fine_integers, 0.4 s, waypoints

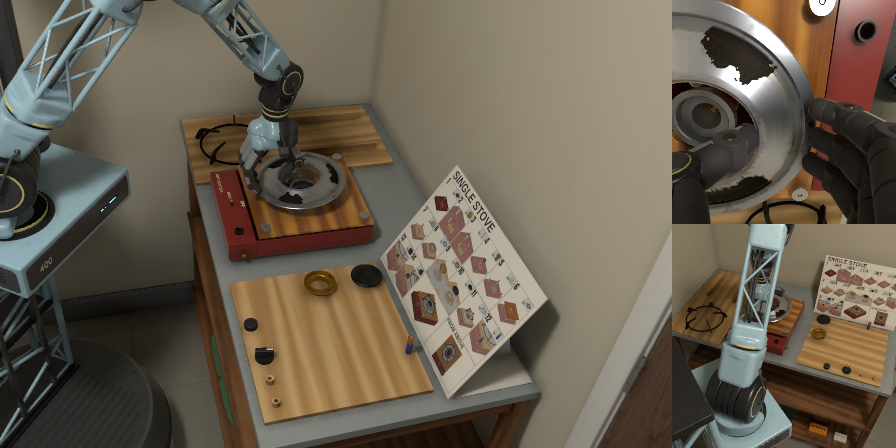R 402 462 132, -4 -5 -100, -80 -60 6, 45, tips 0 -35 174, 30 31 178, 0 33 178, -30 31 178. Base. Camera 999 -851 1247, -23 72 -65, 93 37 8
40236,46156,13238,27601,-13718,-272,4463,0,-3463,17448,3034,3094,17834,0,3329,17801,-3034,3065,17798,0,0,0

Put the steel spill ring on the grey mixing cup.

40267,46025,11185,27635,-13738,-309,2999,0,-888,16591,3034,1338,17303,0,1771,17374,-3034,1344,17284,0,6,0
